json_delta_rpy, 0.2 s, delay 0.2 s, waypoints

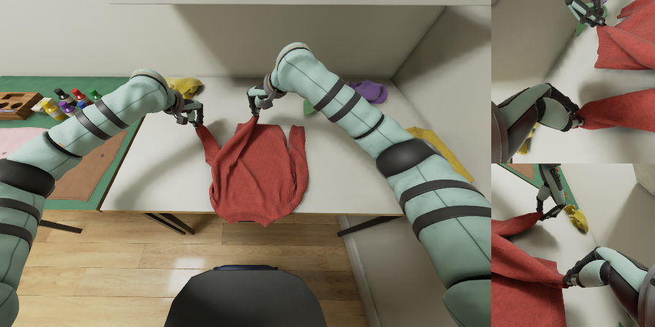R 637 -31 862, 0 0 -100, 76 65 0, 0, tips 11 39 104, 18 36 103, 3 40 106. L 633 161 821, 0 0 -100, -87 49 0, 0, tips 13 -30 105, 18 -43 106, 3 -39 105. Base. Head 0 41. Camera 221 1 1222, 53 0 -85, 0 -100 0

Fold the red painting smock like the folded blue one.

{"right": {"position": {"x": 0.0, "y": -0.3, "z": -0.1}, "thumb": {"thumb_x": 8.3, "thumb_y": 40.9, "thumb_z": -28.3}, "index": {"index_x": -4.2, "index_y": -22.7, "index_z": -16.3}, "middle": {"middle_x": 2.1, "middle_y": -16.0, "middle_z": -9.7}}, "left": {"position": {"x": -6.0, "y": 26.5, "z": 3.2}, "rotation": {"roll": 0.0, "pitch": 0.1, "yaw": 4.0}, "thumb": {"thumb_x": 6.6, "thumb_y": -42.8, "thumb_z": -27.7}, "index": {"index_x": -4.0, "index_y": 30.6, "index_z": -19.2}, "middle": {"middle_x": 1.0, "middle_y": 12.9, "middle_z": -9.2}}, "base": {"forward": 0.5, "left": 0.1, "turn_left": 0.0}, "head": {"pan": -0.1, "tilt": 0.0}}
